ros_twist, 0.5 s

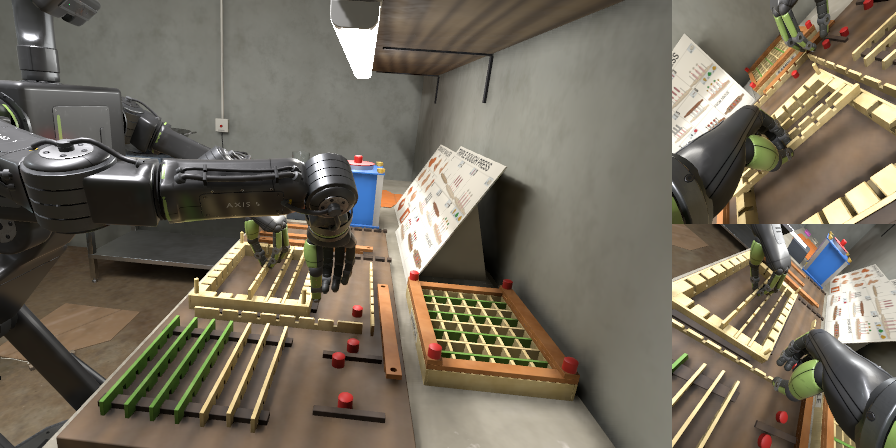R 600 -176 935, 0 0 -100, -1 100 0, 18, tips 15 30 124, 21 63 125, 4 63 125, -13 63 122, -28 65 109. L 475 -2 903, 8 2 -100, -99 14 -8, 0, tips 15 -39 124, 21 -55 125, 4 -54 125, -12 -51 122, -28 -51 109. Base. Camera 658 -793 1232, -6 96 -28, 99 8 7

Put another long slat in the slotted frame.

right_twist: {linear: {x: 0.000, y: 0.000, z: 0.000}, angular: {x: 0.00, y: 0.00, z: 0.00}}
right_gripper: {position: 0.018}
right_thumb: {thumb_x: 0.000, thumb_y: 0.000, thumb_z: 0.000}
right_index: {index_x: 0.000, index_y: 0.000, index_z: 0.000}
right_middle: {middle_x: 0.000, middle_y: 0.000, middle_z: 0.000}
right_ring: {ring_x: 0.000, ring_y: 0.000, ring_z: 0.000}
right_little: {little_x: 0.000, little_y: 0.000, little_z: 0.000}
left_twist: {linear: {x: -0.001, y: 0.001, z: -0.021}, angular: {x: -0.04, y: 0.00, z: 0.00}}
left_gripper: {position: 0.000}
left_thumb: {thumb_x: 0.000, thumb_y: 0.000, thumb_z: 0.000}
left_index: {index_x: 0.000, index_y: 0.000, index_z: 0.000}
left_middle: {middle_x: 0.000, middle_y: 0.000, middle_z: 0.000}
left_ring: {ring_x: 0.000, ring_y: 0.000, ring_z: 0.000}
left_little: {little_x: 0.000, little_y: 0.000, little_z: 0.000}
cmd_vel: {linear: {x: 0.000, y: 0.000}, angular: {z: 0.000}}
